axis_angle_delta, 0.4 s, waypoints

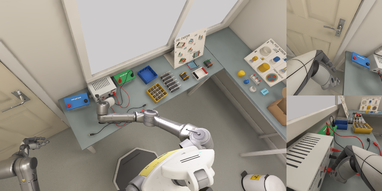R 697 16 827, 51 16 -85, -4 -98 -21, 0, tips 17 38 134, 17 60 135, 7 49 68, -11 47 61. L 567 461 1021, -2 -72 -70, -83 -37 41, 10, tips 15 -32 134, 16 -69 135, 7 -46 79, -11 -43 71. Base. Camera 238 218 2029, 25 -37 -89, -54 -82 18

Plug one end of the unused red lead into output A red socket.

right position: 1.0 0.0 0.0; rotation: 0.27 -0.90 0.33 0.1; gripper: 0.0; thumb: 0.5 4.3 -2.4; index: 0.9 -4.2 -2.7; middle: 0.0 -0.1 0.1; ring: 0.0 0.0 0.0
left position: 0.0 0.0 0.0; gripper: 1.0; thumb: 0.0 0.0 0.0; index: 0.0 0.1 0.0; middle: 0.0 0.0 0.0; ring: 0.0 0.0 0.0
